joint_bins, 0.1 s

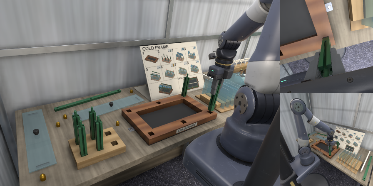R joints 30 10 119 0 50 -30, 298 -137 143, 0 0 -100, -1 -100 0, 19. Torso joints 535. Base. Camera -154 569 504, 74 -49 -46, -53 -85 6

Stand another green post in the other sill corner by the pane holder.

128 129 128 128 127 128 1 128 128 128 128
